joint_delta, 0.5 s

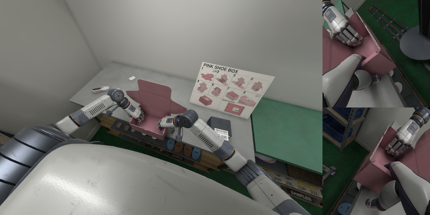R joints 31 15 -64 98 50 -65 -28, 377 89 881, 0 -1 -100, 0 100 -1, 59, tips 15 9 125, 21 82 125, 4 84 126, -12 84 121, -28 84 109. L joints 0 51 -15 103 78 -77 -76, 378 313 877, 2 12 -99, 2 99 12, 5, tips 16 -51 124, 20 -71 125, 5 -70 125, -12 -70 121, -28 -90 109. Torso joints 831. Base. Head 21 56. Camera 114 23 1531, 53 20 -82, 35 -94 0

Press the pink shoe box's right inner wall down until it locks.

R500514508506519498493483t500508500i500490500m500489500r500490500l501491500 L502490497468512502480495t502479490i500503499m500505499r500502499l500500500 B500500500
